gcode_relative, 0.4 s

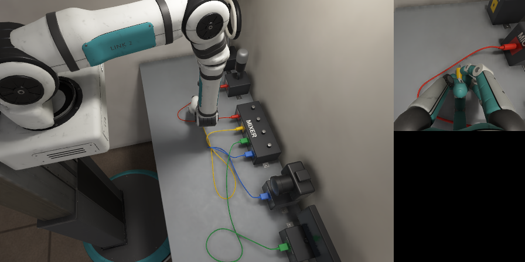R 463 255 40, 8 74 -67, 52 -60 -60, 17, tips 0 17 124, 16 -5 146, 9 9 145, 13 -17 91, -11 -5 145. Base. Camera 300 -390 936, 11 49 -87, 97 -23 0

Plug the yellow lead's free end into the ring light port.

G91 G1 X-2.8 Y35.3 Z27.2 A-0.5 B0.1 C-15.6 S2.7
